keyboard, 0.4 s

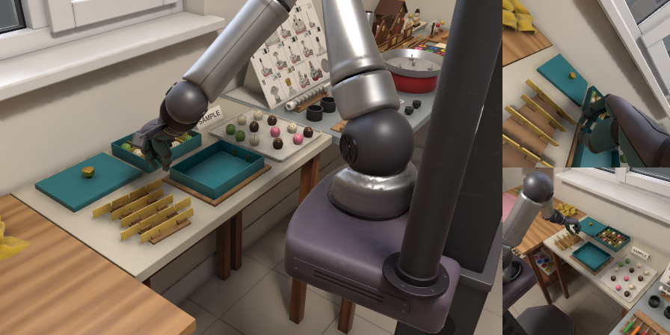R -188 570 944, 8 97 21, -74 -9 66, 12, tips 15 33 124, 24 60 126, 6 60 125, -10 40 66, -22 39 60. Camera 1430, 1 52 85, 100 -2 0

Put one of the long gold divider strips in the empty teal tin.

> a66 f29 s22 i2 e2
